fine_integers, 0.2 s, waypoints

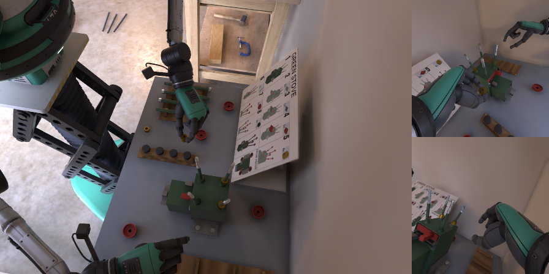R 444 -367 230, 59 49 -64, 67 14 72, 20, tips 15 23 124, 15 71 125, 7 43 74, -10 40 66, -21 39 60. L 400 -86 231, -15 -42 -90, -81 57 -13, 6, tips 16 -33 125, 15 -63 125, 7 -45 63, -10 -43 56, -22 -42 51. Base. Camera 511 -445 883, -7 49 -87, 99 17 2
44366,-36679,23042,15050,21931,11947,1964,1495,2259,12447,1495,7106,12503,651,4340,7408,-976,3970,6613,-2110,3887,5972,39997,-8588,23141,12468,-24770,4441,587,1582,-3326,12453,1515,-6311,12547,690,-4516,6263,-1022,-4287,5592,-2226,-4227,5069,0,0,0

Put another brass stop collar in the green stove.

44393,-36632,22954,15214,21904,11993,1979,1483,2270,12447,1480,7080,12497,647,4353,7431,-979,3977,6610,-2086,3878,5978,42278,-12184,27627,12524,-24755,4537,0,1675,-4130,12240,1619,-5498,12334,680,-4520,6346,-1031,-4298,5576,-2189,-4232,5061,-10,-32,0
